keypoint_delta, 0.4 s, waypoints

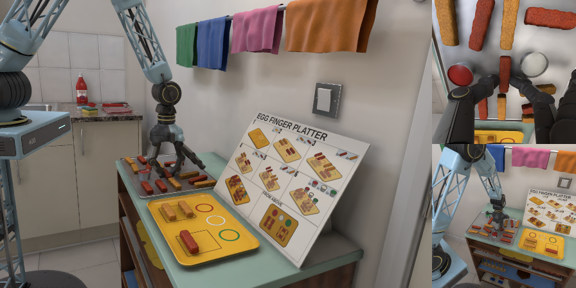R -154 388 1007, 2 100 0, 89 -2 46, 16, tips 0 -20 177, 30 123 158, 0 20 179, -30 123 158. Camera 1277, 1 27 96, 100 -5 0

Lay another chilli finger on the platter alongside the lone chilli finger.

R501472496515500507488500493t500504499i500498502m500495498r500497502
